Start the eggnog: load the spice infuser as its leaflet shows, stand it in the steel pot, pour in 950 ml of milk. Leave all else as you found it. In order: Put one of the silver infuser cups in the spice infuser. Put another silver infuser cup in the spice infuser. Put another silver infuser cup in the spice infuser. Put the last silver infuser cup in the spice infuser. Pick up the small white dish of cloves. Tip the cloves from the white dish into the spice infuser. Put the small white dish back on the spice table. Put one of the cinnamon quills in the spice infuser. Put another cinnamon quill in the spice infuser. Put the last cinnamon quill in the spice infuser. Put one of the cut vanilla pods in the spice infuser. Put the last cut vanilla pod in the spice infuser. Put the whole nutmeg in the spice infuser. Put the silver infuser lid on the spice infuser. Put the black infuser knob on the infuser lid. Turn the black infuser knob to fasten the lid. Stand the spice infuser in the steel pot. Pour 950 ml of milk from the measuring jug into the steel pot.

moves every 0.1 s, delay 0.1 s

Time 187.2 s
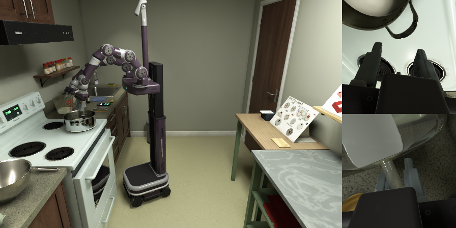C520 R248651745468576443405476521018e324564774 L328631633473596497580521444050e387525656

R492526519495508498500
R499520507
R502513500
R503508498
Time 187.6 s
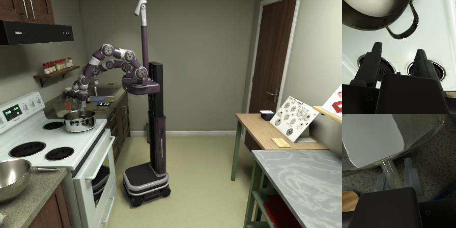C520 R244663753464575444407480531018e323581779 L328631633473596496580521444050e387525656

R503502498
R503504498500500502514
hold
hold
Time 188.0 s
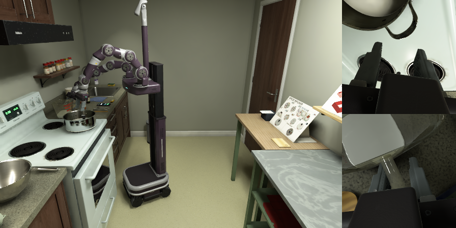C520 R244665752463574444408478532032e323584779 L328631633473596497580521444050e387525656

R502498499500500500500
R503497500500500500513
R506489505e498485503 Le499502500
R510482512
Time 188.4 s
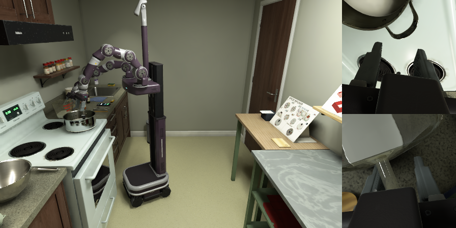C520 R244665753463574444408478531045e323584779 L328631633473596497580521444050e387525656

R513476516
R516473519500500500540
R521469521500500499540
R526468523500500499519
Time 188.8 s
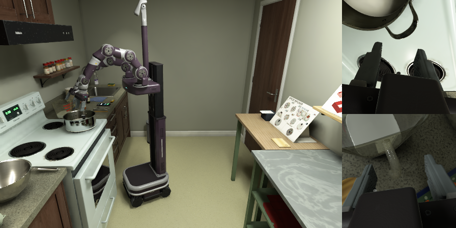C520 R250654760462574444408477532085e324570783 L328631633473596497580521444050e387525656

R525472521
R521478516
R513487509
hold
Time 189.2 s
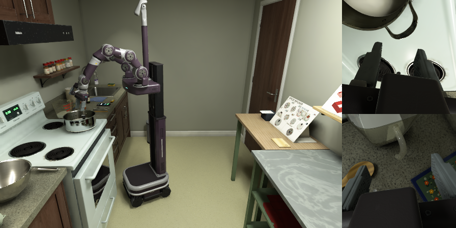C520 R258643769462573444408477533094e330554788 L328631633473596497580521444050e387525656

hold
hold
hold
hold
